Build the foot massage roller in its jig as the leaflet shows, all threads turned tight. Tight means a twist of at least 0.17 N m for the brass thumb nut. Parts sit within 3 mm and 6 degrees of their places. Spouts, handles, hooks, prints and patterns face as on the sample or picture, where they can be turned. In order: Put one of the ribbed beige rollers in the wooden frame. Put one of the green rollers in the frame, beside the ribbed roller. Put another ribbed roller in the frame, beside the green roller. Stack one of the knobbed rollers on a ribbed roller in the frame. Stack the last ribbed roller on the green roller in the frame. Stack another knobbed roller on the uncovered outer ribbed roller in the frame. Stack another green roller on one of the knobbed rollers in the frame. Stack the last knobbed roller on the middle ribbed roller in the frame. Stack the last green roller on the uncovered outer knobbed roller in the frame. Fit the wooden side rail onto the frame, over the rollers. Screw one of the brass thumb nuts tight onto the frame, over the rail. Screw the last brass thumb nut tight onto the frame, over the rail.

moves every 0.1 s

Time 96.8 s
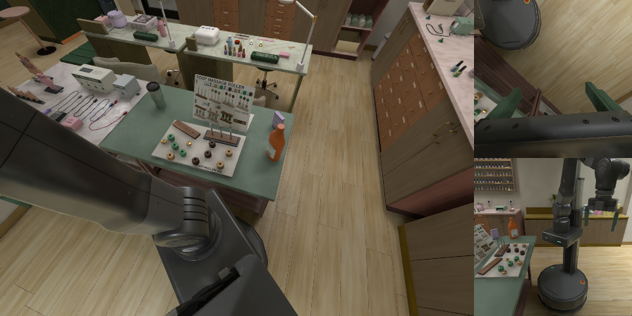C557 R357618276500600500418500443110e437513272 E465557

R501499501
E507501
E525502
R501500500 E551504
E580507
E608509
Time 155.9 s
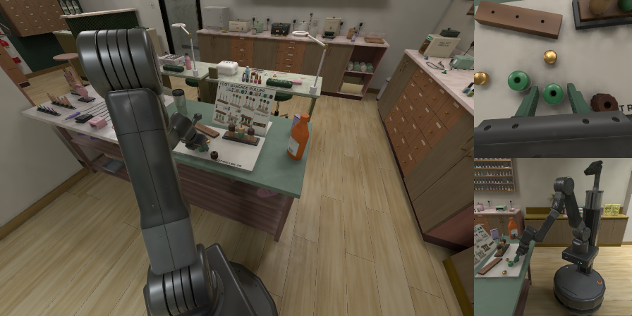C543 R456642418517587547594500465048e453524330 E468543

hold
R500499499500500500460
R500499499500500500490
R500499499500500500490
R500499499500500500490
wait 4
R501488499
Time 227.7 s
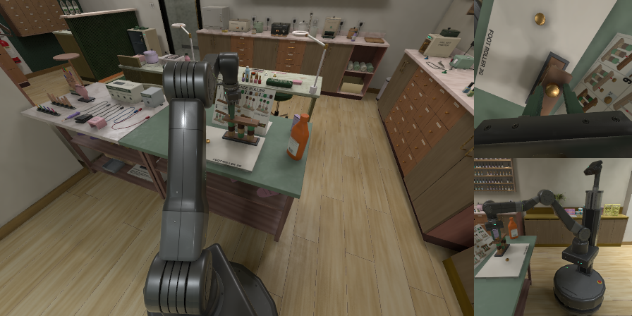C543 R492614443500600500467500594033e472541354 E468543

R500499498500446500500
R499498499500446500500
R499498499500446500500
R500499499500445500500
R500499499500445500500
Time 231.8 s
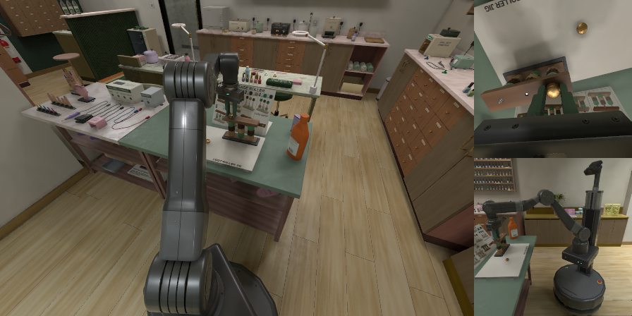C543 R491613443500600500413500550024e472542354 E468543

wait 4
R500500499
hold
hold
R500500499501523500500
R500500499500546500500
R500500498500554500500
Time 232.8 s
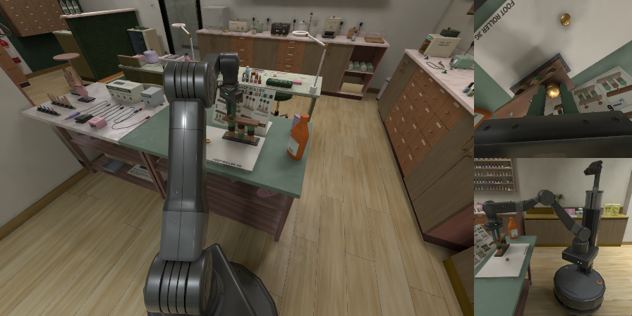C543 R492614444500600500444500583024e472542354 E468543

R500499499500550500500
R499499498500532500500
R499499498500512500500
hold
R500499499
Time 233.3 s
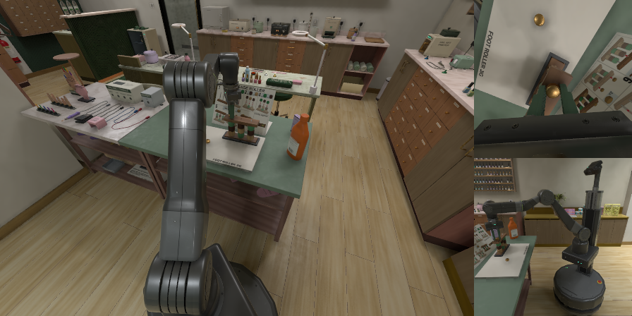C543 R491614443500600500479500598023e472541354 E468543

R500499499500504500500
R500499499500523500500
R500499498500543500500
R500499498500552499500
R500499498500551499500
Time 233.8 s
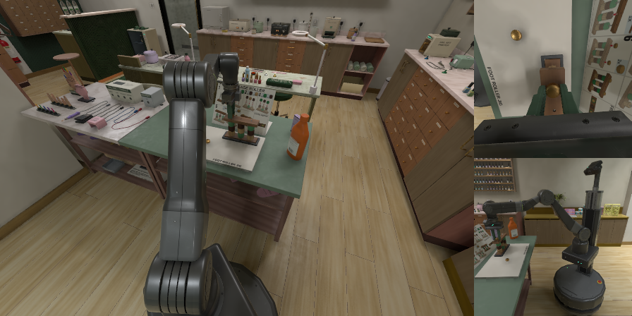C543 R492614443500600500540500592024e472541354 E468543

R499499499500532500500
R499499499500512500500
hold
hold
R500499498500513500500
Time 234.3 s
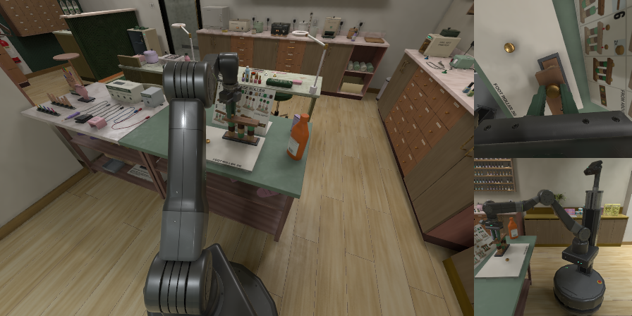C543 R491614443500600500558500581024e471541354 E468543

R500499498500524500500
R500499498500518500500
hold
hold
R499499499500517500500
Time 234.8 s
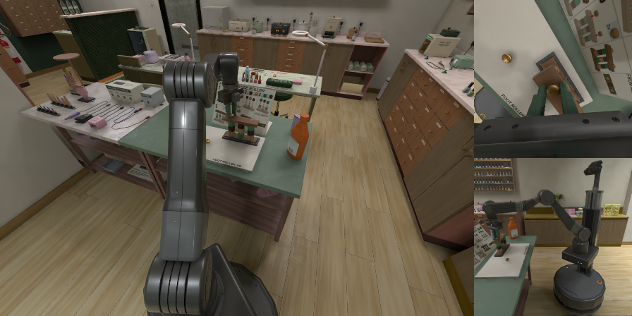C543 R491614443500600500576500565023e472541354 E468543

R499499499500534500500
R500499499500540500500
R500499499501538500500
R500499499501524500500
R500499498500509500500
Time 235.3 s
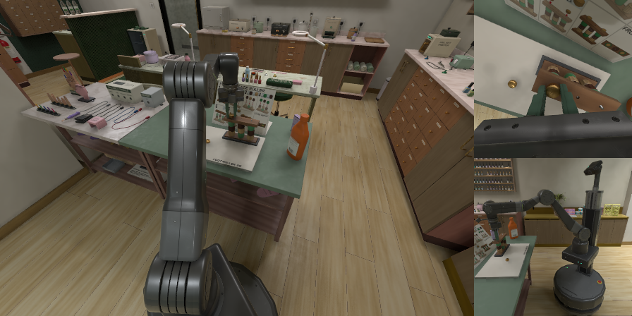C543 R491614443500600500599500513023e472541354 E468543

hold
hold
R499499499500500500510
R499499499500500500509
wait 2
R500499499500496500500
